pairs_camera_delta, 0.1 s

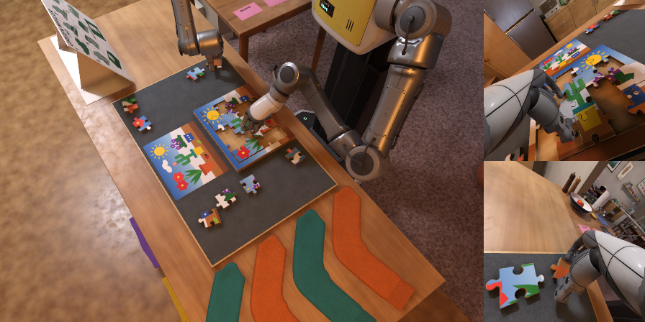R -114 -387 1409, 0 48 87, 5 -87 48, 26, tips 15 21 122, 17 78 123, 7 47 76, -11 44 68. L 46 -124 1239, -6 46 89, 82 -49 31, 31, tips 14 -18 123, 16 -82 124, 7 -48 74, -11 -45 67. Base. Camera 1896, 0 -49 -87

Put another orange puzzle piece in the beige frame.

R: position x=+0 y=-1 z=-1 rotation rx=-0.1 ry=+0.0 rz=+0.0 grip=-15 thumb thumb_x=+0 thumb_y=+7 thumb_z=-1 index index_x=+1 index_y=-8 index_z=-2 middle middle_x=+0 middle_y=+0 middle_z=-3 ring ring_x=+0 ring_y=+1 ring_z=-3 | L: position x=+2 y=-2 z=-4 grip=-1 thumb thumb_x=+0 thumb_y=+0 thumb_z=-1 index index_x=-1 index_y=+0 index_z=+0 middle middle_x=+0 middle_y=+1 middle_z=+5 ring ring_x=+0 ring_y=+1 ring_z=+4 | base forward=+0 left=+0 turn_left=+0.0
